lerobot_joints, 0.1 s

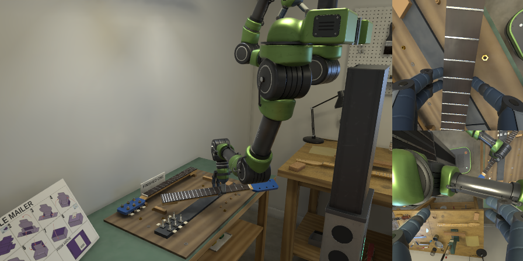R joints 14 93 114 9 104 -9, 221 -275 1746, -17 4 -98, 99 0 -17, 90, tips 0 -54 146, 12 53 147, -12 53 147. L joints -40 18 75 1 -111 2, 475 -113 978, 29 -23 -93, -73 57 -37, 39, tips 0 28 145, 12 -28 147, -12 -28 147. Torso joints 836. Base. Camera -210 1103 1672, 54 -80 -27, -83 -56 1
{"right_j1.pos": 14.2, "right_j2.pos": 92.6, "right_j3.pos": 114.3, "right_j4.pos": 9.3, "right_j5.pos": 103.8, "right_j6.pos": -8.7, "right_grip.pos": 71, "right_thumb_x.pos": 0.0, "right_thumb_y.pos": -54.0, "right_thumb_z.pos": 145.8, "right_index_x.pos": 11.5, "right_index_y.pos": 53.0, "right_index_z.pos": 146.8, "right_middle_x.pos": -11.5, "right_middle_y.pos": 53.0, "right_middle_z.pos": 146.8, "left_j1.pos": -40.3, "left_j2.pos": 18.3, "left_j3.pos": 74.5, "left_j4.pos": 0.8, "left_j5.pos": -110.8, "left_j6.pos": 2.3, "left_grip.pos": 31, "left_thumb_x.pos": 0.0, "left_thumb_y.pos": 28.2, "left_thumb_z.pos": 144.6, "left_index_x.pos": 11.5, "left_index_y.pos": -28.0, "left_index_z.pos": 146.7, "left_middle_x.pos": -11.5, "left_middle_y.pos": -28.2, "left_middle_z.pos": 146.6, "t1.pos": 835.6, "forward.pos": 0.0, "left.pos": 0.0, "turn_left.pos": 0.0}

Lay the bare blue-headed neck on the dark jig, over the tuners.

{"right_j1.pos": 14.2, "right_j2.pos": 92.6, "right_j3.pos": 114.3, "right_j4.pos": 9.3, "right_j5.pos": 103.8, "right_j6.pos": -8.7, "right_grip.pos": 71, "right_thumb_x.pos": 0.0, "right_thumb_y.pos": -54.3, "right_thumb_z.pos": 145.8, "right_index_x.pos": 11.5, "right_index_y.pos": 52.6, "right_index_z.pos": 146.8, "right_middle_x.pos": -11.5, "right_middle_y.pos": 52.6, "right_middle_z.pos": 146.8, "left_j1.pos": -39.4, "left_j2.pos": 19.9, "left_j3.pos": 72.3, "left_j4.pos": -4.7, "left_j5.pos": -110.5, "left_j6.pos": -14.2, "left_grip.pos": 19, "left_thumb_x.pos": 0.0, "left_thumb_y.pos": 5.5, "left_thumb_z.pos": 137.2, "left_index_x.pos": 11.5, "left_index_y.pos": -9.1, "left_index_z.pos": 141.4, "left_middle_x.pos": -11.5, "left_middle_y.pos": -9.4, "left_middle_z.pos": 141.3, "t1.pos": 835.8, "forward.pos": -0.2, "left.pos": 0.2, "turn_left.pos": 0.0}
